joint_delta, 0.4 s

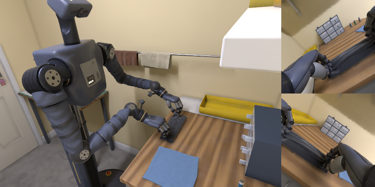R joints 13 6 -62 104 -38 -76 70, 457 60 172, 38 9 -92, 93 -7 37, 9, tips 15 35 125, 21 59 125, 4 59 125, -13 59 122, -28 61 110. L joints -9 42 -11 112 38 -32 8, 495 257 172, 32 -20 -92, -90 25 -37, 1, tips 15 -42 123, 21 -57 125, 4 -58 125, -12 -58 122, -27 -60 109. Torso joints 830. Base. Camera 608 -653 768, -32 84 -44, 95 31 -8

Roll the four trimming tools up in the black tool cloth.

R500500500498500502501506t500497500i500503500m500503500r500503500l501503500 L500500499498501502499514t500510501i500495500m500496501r500496500l500496500 B500500500
